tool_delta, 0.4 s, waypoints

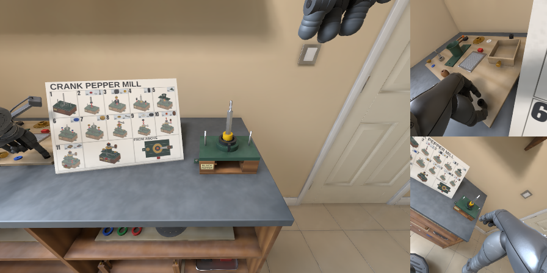R 89 -18 89, 0 100 -3, 0 3 100, 96, tips 15 -12 123, 21 106 124, 4 106 125, -13 107 122, -28 104 102. L -584 324 433, 13 96 23, 87 0 -49, 16, tips 15 -25 125, 15 -68 126, 7 -43 74, -10 -40 66, -22 -39 60. Base. Head 0 17. Camera 367, 0 52 86, 100 0 0

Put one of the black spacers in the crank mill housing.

R499500500t500500500 L499500504500500500496t500495500i500505500m500500500r500500500l500500500 B500500500 E500501
